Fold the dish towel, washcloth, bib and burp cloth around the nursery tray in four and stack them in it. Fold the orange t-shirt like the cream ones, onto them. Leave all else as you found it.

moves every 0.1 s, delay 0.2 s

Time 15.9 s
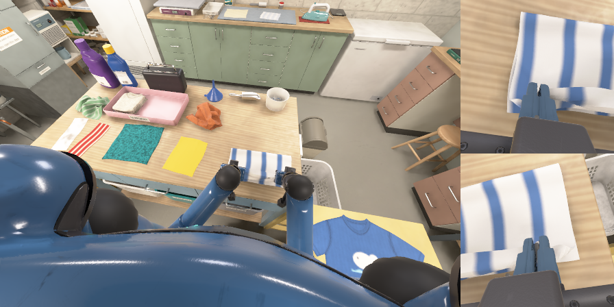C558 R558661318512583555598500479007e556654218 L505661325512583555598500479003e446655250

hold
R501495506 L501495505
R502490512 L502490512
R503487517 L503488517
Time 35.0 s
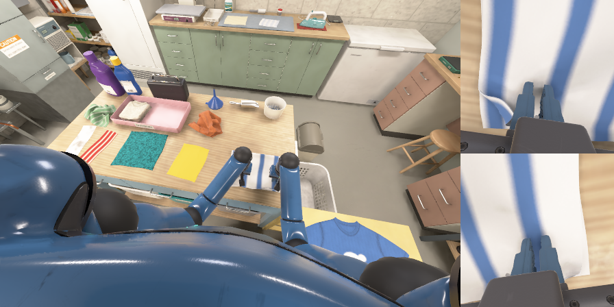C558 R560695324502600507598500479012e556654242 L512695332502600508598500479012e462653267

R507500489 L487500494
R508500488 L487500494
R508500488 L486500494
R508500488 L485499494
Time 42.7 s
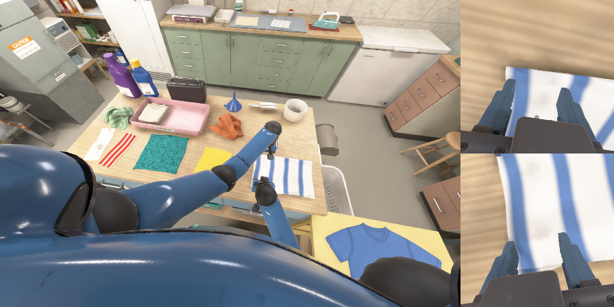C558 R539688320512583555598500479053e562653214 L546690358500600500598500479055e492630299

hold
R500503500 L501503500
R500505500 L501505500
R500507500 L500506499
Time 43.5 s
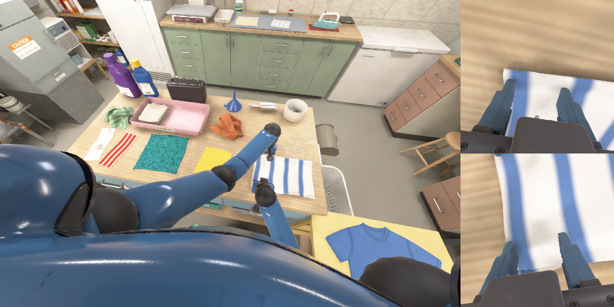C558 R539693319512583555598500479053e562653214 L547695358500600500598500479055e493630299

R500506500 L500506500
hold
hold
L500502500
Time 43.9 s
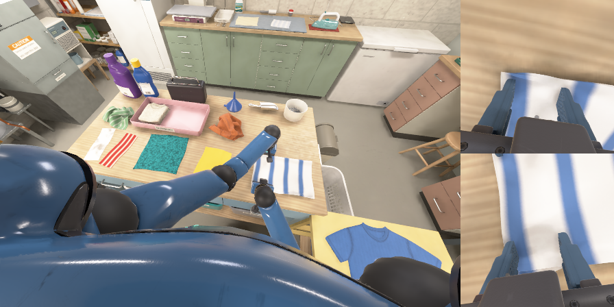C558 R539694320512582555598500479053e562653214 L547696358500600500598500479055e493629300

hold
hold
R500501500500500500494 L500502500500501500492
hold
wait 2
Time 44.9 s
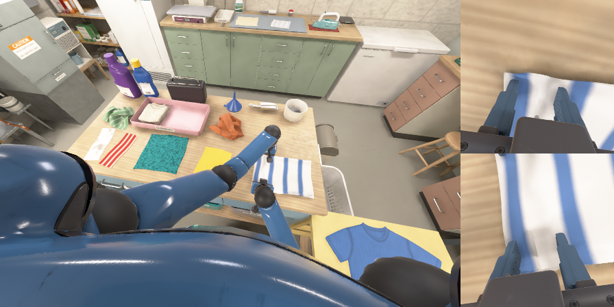C558 R539694320512582556598500479048e562653213 L547696358500600501598500479047e493629300

hold
hold
R500501500500500500493 L500502500500500500492
hold
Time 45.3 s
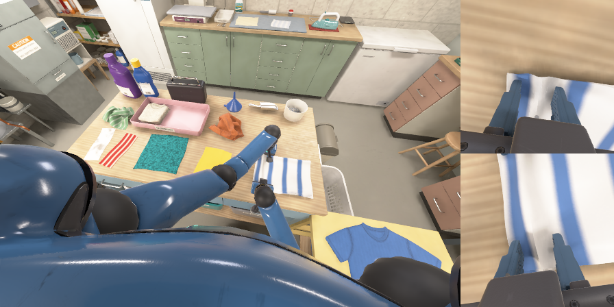C558 R539694320512583555598500479040e562653214 L547696358500600500598500479041e493629300

hold
hold
R501501500500500500493 L500502500500500499493
hold
hold
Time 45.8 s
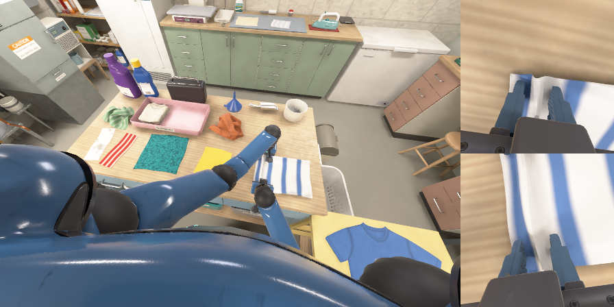C558 R539694320512582556598500479027e562653213 L547696358500600500598500479027e493629300

R500501500499500500500
R500501500499500500493 L499502500500500500492
hold
hold
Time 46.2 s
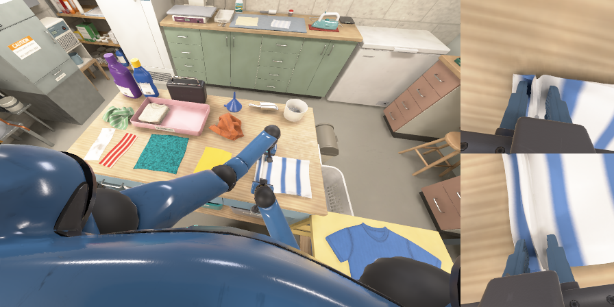C558 R539694320512582555598500479019e562653214 L547696358500600501598500479018e493629299

hold
R501501500500500500492 L500502500499500500493
hold
hold
hold
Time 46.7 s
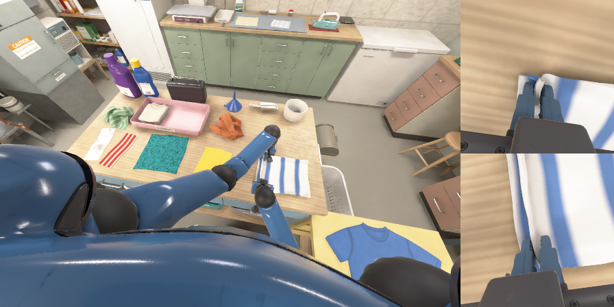C558 R539694320512582556598500479011e563653213 L547696358500600500598500479012e493629300

R500501500499500500494 L500502500500501500494
R500501500499500500494 L500502500500501500494
L500502500500500500500
hold
hold
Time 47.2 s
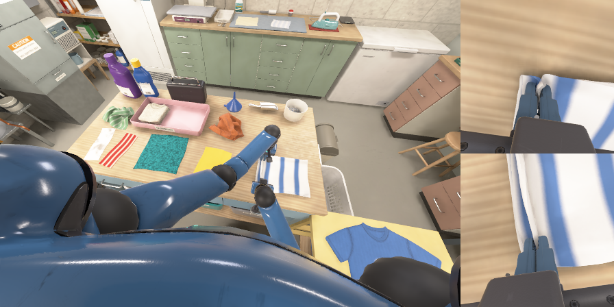C558 R539694320511583555598500479004e562653214 L547696358500600500598500479007e493629300

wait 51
R502497501 L501498500500499500500
R504493501500499499500 L503494500500498499500
R505490501500497498500 L504491501500497499500
R507489501499496498500 L503489502499496498500
R509488502499495498500 L502487503499495498500
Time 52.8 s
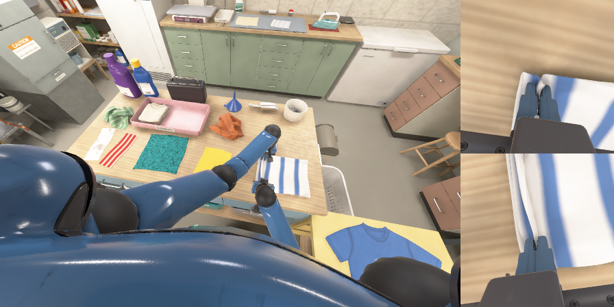C558 R540692320512583555598499480004e562653213 L548694358501600500598499481006e493629299

R510487503499494498500 L501487505500494497500
R511486504499493497500 L501486506500493497500
R512486505498492496500 L500486505500492497500
R513485506498490496500 L500485506500491496500
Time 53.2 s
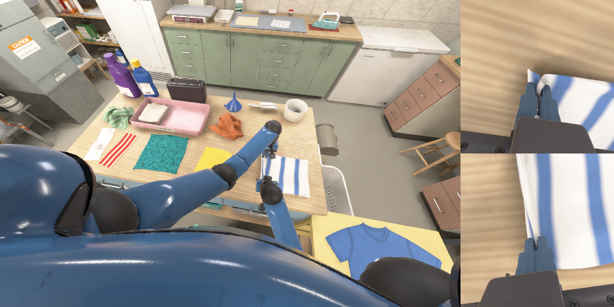C558 R545686321509583555599495491004e560653213 L549688360505600500599495491006e493629301

R514485506499490495500 L500485507500489495500
R514484507499489494500 L499484507500489495500
R514483508499488494500 L498483506500489495500
R515483509499488494500 L498483507500487494500
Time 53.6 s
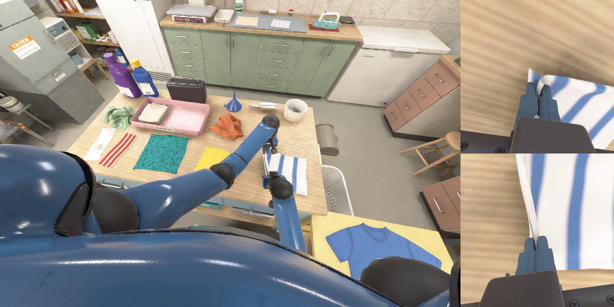C558 R550680323507584554599489504004e557654217 L549682363511599501599489504006e490630301

R515482510499488494500 L497482507501487494500
R514482511499487494500 L496482507501487494490
R514482512500487493500 L496482507502486494500
R514481513501487493500 L495481507502485494500
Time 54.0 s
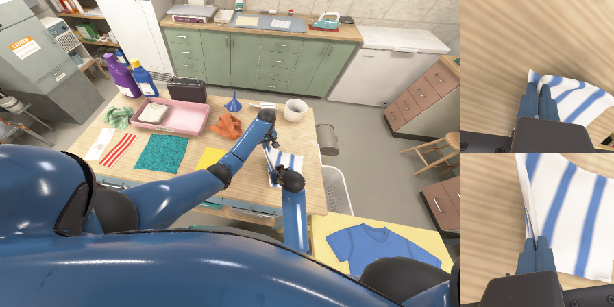C558 R557672328504584554595480524004e555655224 L548674366520598505595480523005e487632301

R513481514501486493500 L495480506502485494500
R512480515501486493500 L494480506503486494500
R511480516501486493500 L493481506503485494500
R509481516502486493500 L492481506504485494500
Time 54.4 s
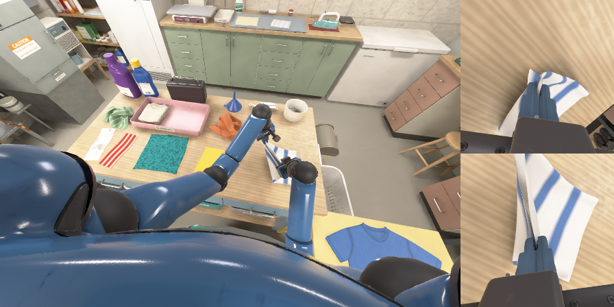C558 R564663335501583556584469545004e556655234 L545664369527595515584469545004e484634299

R508481517502486493500 L492480506504485495500
R507480518503486493500 L491480505504485495500
R505479518503486493500 L490480505505485495500
R503480518503487494500 L490481505505486496500
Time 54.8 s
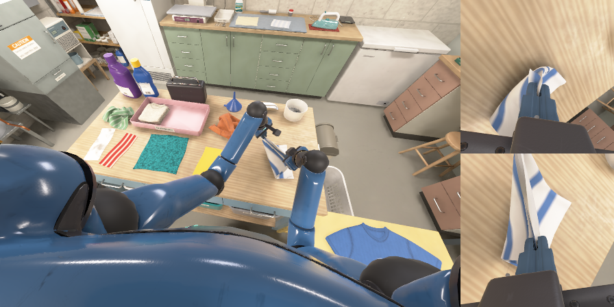C558 R567655341498582558570460559004e558654245 L542657371530592526570460559003e482637297

R502480519504487494500 L490480505505486496500
R501481519504487495500 L489480504505486496500
R499481518504488495500 L489481503505487496500
R498481518505489495500 L489481504505487497500
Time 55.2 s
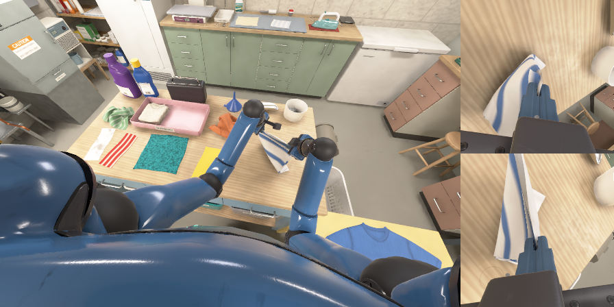C558 R568645351492579561550450571004e561651256 L536647374529587541550450571003e480639295

R496481518505489496500 L488481504505488497500
R495481517504490496500 L488481503505489498500
R494481516504491496500 L487482503505489498500
R493482515505491497500 L488482504505490498500
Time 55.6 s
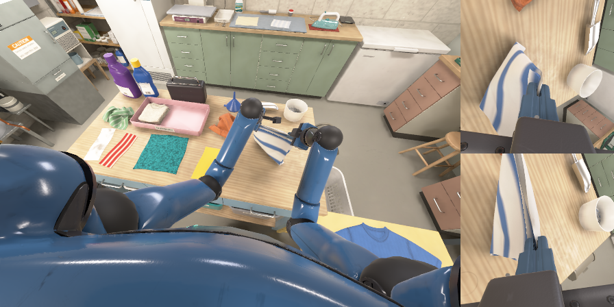C558 R567638358487575564536443574004e563648265 L532639375525582551536443574003e480640294

R492483514505492498500 L488483504505491499500
R492483513504493498500 L489483503504492499500
R492484512503494497500 L489484502504493499500
R491485510503496498500 L489485503504494499500
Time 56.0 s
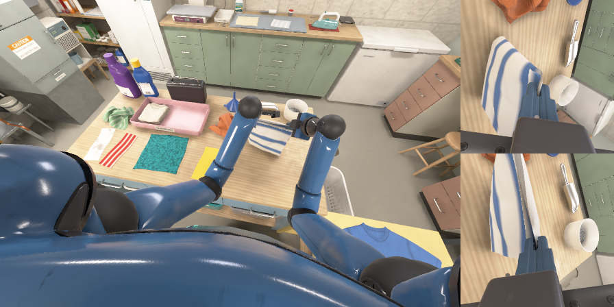C558 R564630365482572567524437574004e564645271 L527632377519578560524437574003e480639294

R491485508503497499500 L489486503503495499500
R491486506502497499500 L489486502502497500500
R491487504502498499500 L490487502502498500500
R491488502501500499500 L491488502
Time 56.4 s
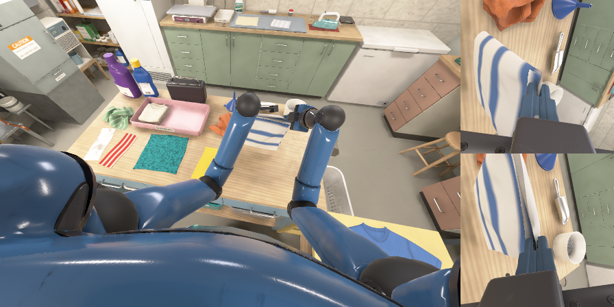C558 R560624369479569569517433572004e563642277 L522625378515574565516433573003e480639295

R491488501 L492489501
R492489501 L492489501
R493491501 L493490501
R496495501 L496495501
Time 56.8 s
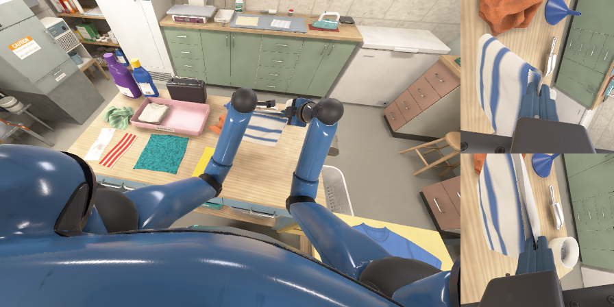C558 R556618370479569570516432572004e562640280 L517619379514573566516432572003e480637297

R499498500
hold
L500499499
hold
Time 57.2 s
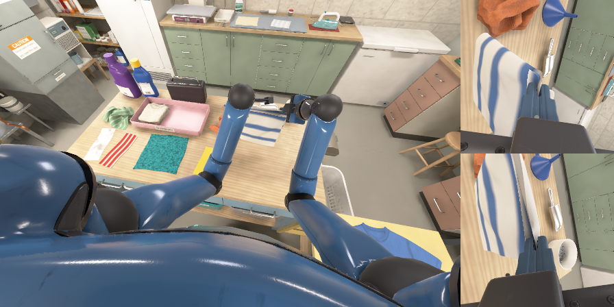C558 R554617371479569569516432572004e561639281 L516618379514573566516432572003e480637298

hold
hold
hold
hold
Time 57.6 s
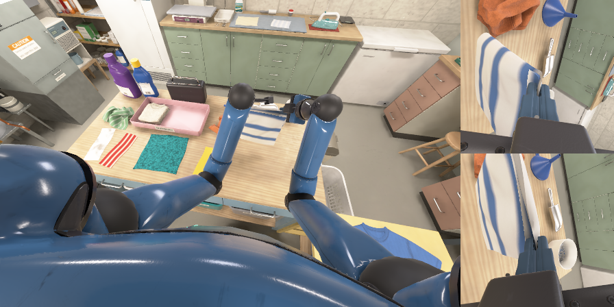C558 R554617371479569570516432572004e561639281 L516618379514573566516432572003e480637298

hold
hold
hold
hold
